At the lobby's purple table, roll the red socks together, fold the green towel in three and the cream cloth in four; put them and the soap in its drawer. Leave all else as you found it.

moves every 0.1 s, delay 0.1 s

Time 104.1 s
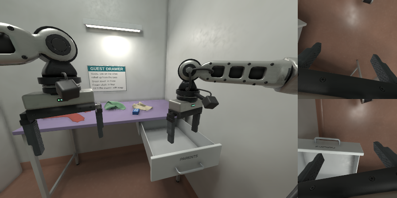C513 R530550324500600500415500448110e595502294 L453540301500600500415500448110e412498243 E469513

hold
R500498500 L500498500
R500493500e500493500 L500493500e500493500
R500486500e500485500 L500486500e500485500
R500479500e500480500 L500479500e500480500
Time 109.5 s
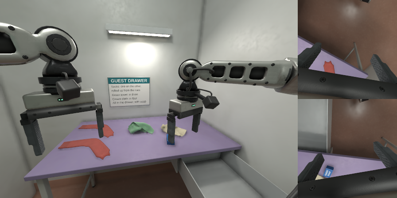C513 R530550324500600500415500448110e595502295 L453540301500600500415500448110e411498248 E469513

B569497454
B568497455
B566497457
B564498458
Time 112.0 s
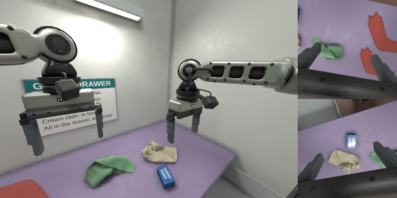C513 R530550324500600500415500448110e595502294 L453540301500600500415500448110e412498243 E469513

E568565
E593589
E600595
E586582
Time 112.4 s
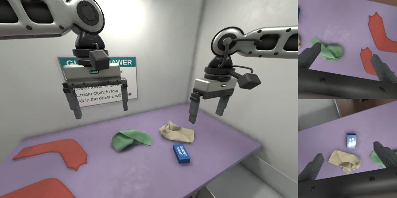C529 R558542312500600500403500475110e611494264 L477532312500600500403500475110e421491269 E486529

E555552
hold
hold
hold
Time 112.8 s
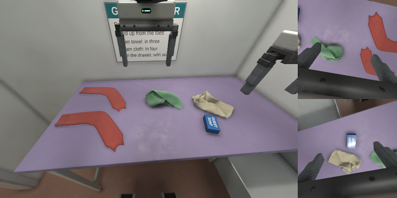C542 R577537298500600500400500500110e618489238 L499526318500600500400500499110e434485289 E500543

hold
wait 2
B501500501
B508500505
B518500511
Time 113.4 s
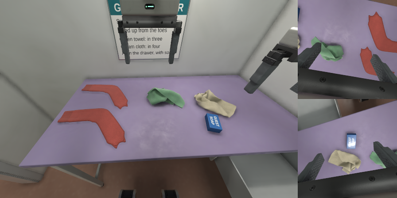C542 R578536297500600500400500500110e618489238 L500526318500600500400500500110e435485290 E500543

B523500515
B518500511
hold
hold
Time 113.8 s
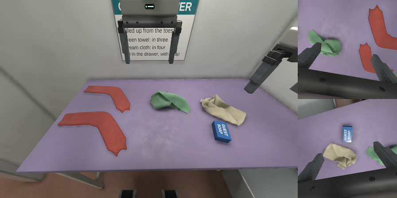C543 R578537297500600500400500500110e618488237 L500526318500600500400500500110e435485289 E500543

hold
hold
hold
hold
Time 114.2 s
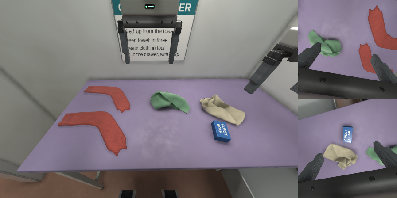C543 R578536297500600500400500500110e618489238 L500526318500600500400500500110e435485289 E500543

hold
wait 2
L500500501
L501501504502500499500
L502502508504500498500
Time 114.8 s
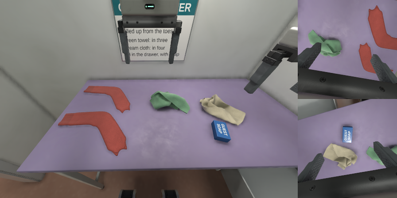C543 R578536297500600500400500500110e618489238 L500526318500600501400500500110e435485290 E500543

L503503513506501497500
L504503517507501496500
L505503522509501496500
L505503526512502495500
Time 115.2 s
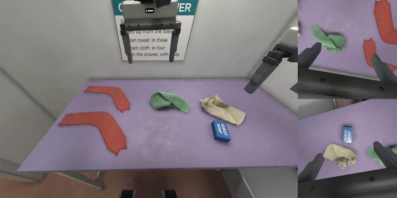C543 R578536297500600500400500500110e618489238 L502528324505599510400505501110e434486290 E500543

L506503529514503494500
L507501533516503493500e493509505
L508498536518504493500e492511505
L508495537520506493500
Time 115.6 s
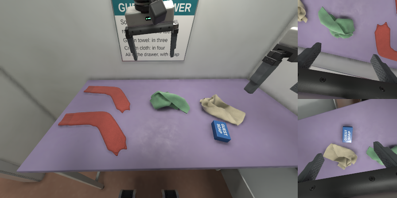C543 R578536297500600500400500500110e618489238 L505528338515594531401514508110e431490292 E500543

L508492538521507493500
L509489539523508493500
L510485538525510494500e490514505
L510481535527511494500
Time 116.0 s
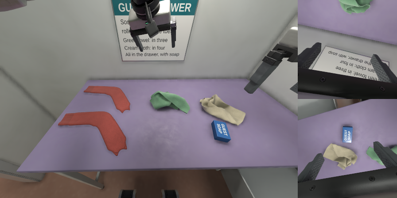C543 R578536297500600500400500500110e618489238 L509524355530576557405518525110e427494294 E500543

L511477531528512495500
L511474526530514497500
L513473519531516498500
L513472511532518499500e487518503
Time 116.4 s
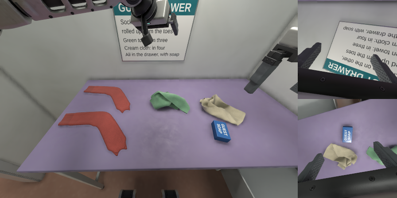C543 R578536297500600500400500500110e618489238 L514514368547544576413507550110e423500295 E500543

L514474502532519501500
L514477494532519503500
L512480487533519505500
L508483483534519508500e486516499
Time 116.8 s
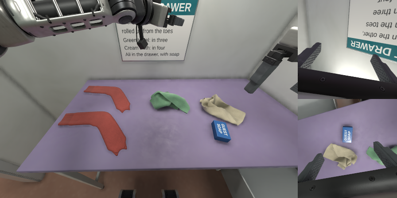C543 R578536297500600500400500500110e618489238 L519504368566513574429480567110e419506296 E500543

L500487484534517510500e487512498
L492491489534513512500e485514497
L483496496535509514500
L476501502534506517500
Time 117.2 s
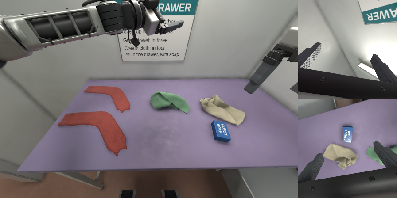C543 R578537297500600500400500500110e618489238 L518498362584489553456430556110e410514295 E500543

L471509506532504520500e484511493
L468517509530503523500e484512492
L465528511527502526500e485513493
L462534512525501527500e485510492
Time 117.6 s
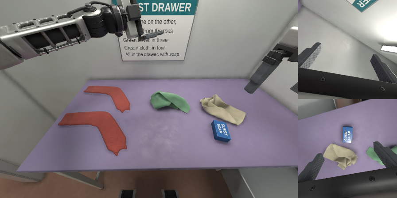C543 R578536297500600500400500500110e618488238 L505503365590495543487402517110e403519291 E500543

L459540514522501529500e486509491
L455544515518500530500e486508490
L450547515514499531500e487508491
L445548514511499531500e487507490
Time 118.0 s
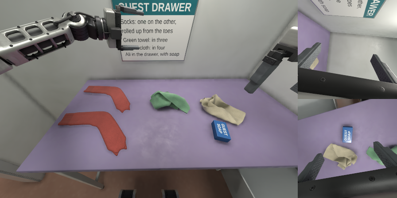C543 R578536297500600500400500500110e618489238 L489519370588518544525404488110e399522288 E500543

L442547512508499530500e488506490
L440546510505499530500e490506491
L438543508502498529500e491506492
L437539505501497527500e491505493
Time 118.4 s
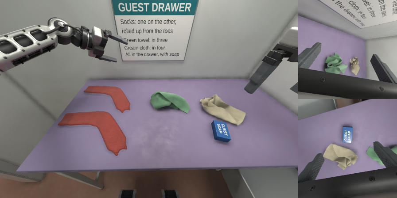C543 R578536297500600500400500500110e618488238 L463540375572550549566428477110e393525284 E500543

L438536502499497525500e492503493
L440532499497497523500e493504494
L443526496496497521500e493503493
L448522494496497519500e493501493
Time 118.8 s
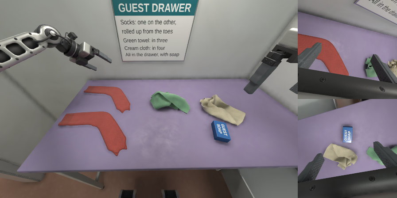C543 R578537297500600500400500500110e618489238 L435557376545573551589459480110e390527280 E500543

L453519493496498517500e494501494
L460515493496498514500e495502496
L466512493496497511500e496502497
L472509494496498509500e497501497
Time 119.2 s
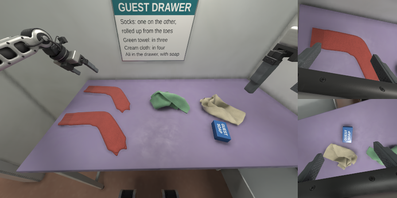C543 R578536297500600500400500500110e618488238 L412565373521586547598484486110e387528277 E500543

Re501500500 L480506495497499507500e499501498
L488503497498499504500e499501497
L494502498499499502500
hold
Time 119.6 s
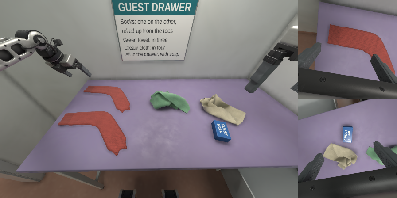C543 R578536297500600500400500500110e618489238 L405568371513589544599491488110e386529277 E500543

hold
hold
hold
R501500500500502500500
R503500500500504501500
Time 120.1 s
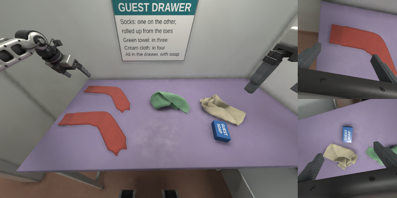C543 R578536297500600500400500501110e618489238 L404568371512589544599492489110e386529276 E500543

R505500500501507502500
R507500499501510503500
R508501499501513505500
R509501499501516506500
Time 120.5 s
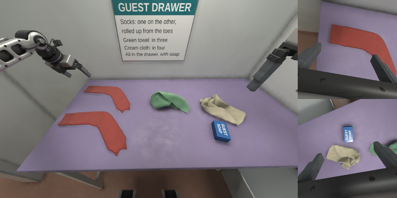C543 R581536297495600502401495516110e621493235 L404568371512589544599492489110e386529276 E500543

R510502499501518506500
R510504500500520507500
R510506500499522509500e512529495
R509507500499524510500
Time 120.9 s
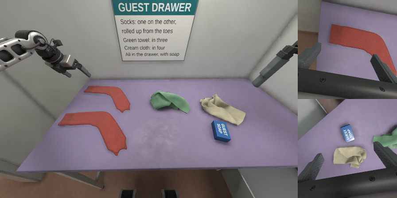C543 R585538297484599505412484545110e625503232 L404568371512589544599492489110e386529276 E500543

R507509501498525511500
R504510502496525512500
R501512505494525513500
R497514507492524514500
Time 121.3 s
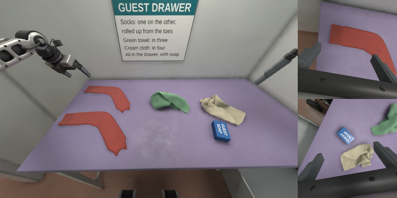C543 R587542298471595509436474572110e629516231 L404568371512589544599492489110e386529276 E500543

R492514509491524515500e501542513
R487514512489522515500e498545518
R480514515488520515500e493542525
R474513516486518514500e489539529
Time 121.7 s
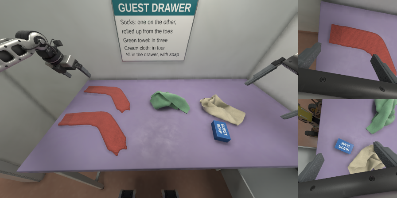C543 R581549303450586508476477594110e628539240 L404568371512589544599492489110e386529276 E500543

R468511518485515513500e484536536
R462508520484512512500e480532540
R455505521484509510500e476526543
R449502521485506508500e471519546
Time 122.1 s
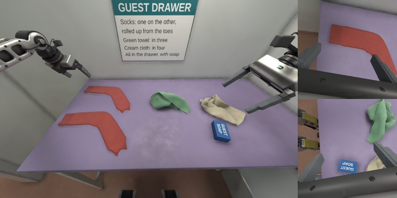C543 R564553312436577498497499600110e619553258 L404568371512589544599492489110e386529276 E500543

R443501522486502506500
R438502522488498505500
R432504521491494503500e460501545
R429506519495491502500e459493542
